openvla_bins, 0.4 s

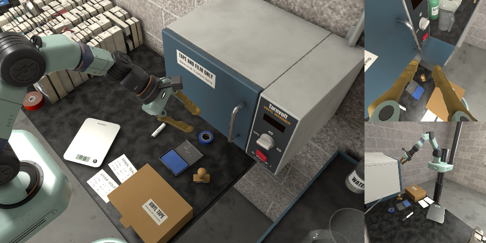R 20 -7 755, 73 50 47, -41 86 -28, 34. Camera 1795, -3 -60 -80

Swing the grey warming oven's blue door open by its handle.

151 133 134 99 105 85 86
